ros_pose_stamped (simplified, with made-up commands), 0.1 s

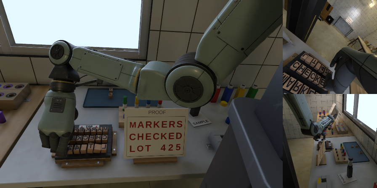R 55 458 55, 1 10 -99, -96 -29 -4, 13, tips 22 34 129, 23 79 131, 8 53 89, -13 49 79. Base. Camera -239 199 470, 83 14 -54, 22 -97 8
pose: {position: {x: 0.0547, y: 0.4581, z: 0.0549}, orientation: {x: -0.802, y: 0.595, z: 0.027, w: 0.042}}
gripper: {position: 0.0130}
thumb: {thumb_x: 0.0221, thumb_y: 0.0337, thumb_z: 0.1291}
index: {index_x: 0.0231, index_y: 0.0789, index_z: 0.1306}
middle: {middle_x: 0.0082, middle_y: 0.0527, middle_z: 0.0893}
ring: {ring_x: -0.0134, ring_y: 0.0486, ring_z: 0.0793}
base: {forward: 0.0000, left: 0.0000, turn_left: 0.000}

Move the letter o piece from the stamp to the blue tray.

pose: {position: {x: 0.0553, y: 0.4565, z: 0.0558}, orientation: {x: -0.802, y: 0.595, z: 0.027, w: 0.042}}
gripper: {position: 0.0135}
thumb: {thumb_x: 0.0222, thumb_y: 0.0337, thumb_z: 0.1291}
index: {index_x: 0.0229, index_y: 0.0790, index_z: 0.1305}
middle: {middle_x: 0.0082, middle_y: 0.0529, middle_z: 0.0887}
ring: {ring_x: -0.0133, ring_y: 0.0486, ring_z: 0.0791}
